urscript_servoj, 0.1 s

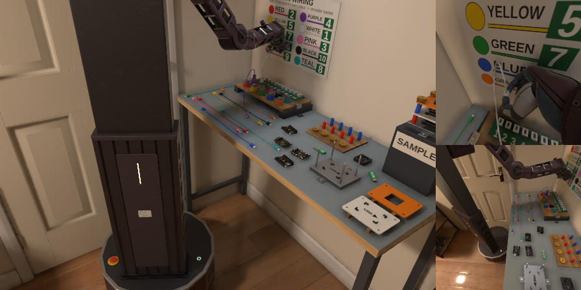R joints 15 29 38 62 41 -45 15, 495 -540 1001, 55 31 -78, 52 -85 3, 3, tips 14 27 91, 15 48 92, 6 37 53, -9 36 47, -18 35 43. Torso joints 887. Base. Camera -1053 -221 1446, 85 -4 -53, -4 -100 1
servoj([0.2540, 0.5001, 0.6692, 1.0869, 0.7086, -0.7923, 0.2598])
rq_move(245)
set_thumb([0.014, 0.027, 0.091])
set_index([0.015, 0.048, 0.092])
set_middle([0.006, 0.037, 0.053])
set_ring([-0.009, 0.036, 0.047])
set_little([-0.018, 0.035, 0.043])
set_torso([0.887])
set_base([0.000, 0.000, 0.0000])

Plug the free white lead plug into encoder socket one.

servoj([0.2540, 0.5008, 0.6716, 1.0939, 0.7050, -0.7991, 0.2638])
rq_move(255)
set_thumb([0.017, 0.046, 0.079])
set_index([0.019, 0.031, 0.080])
set_ring([-0.009, 0.035, 0.048])
set_torso([0.874])
set_base([0.000, 0.000, 0.0001])
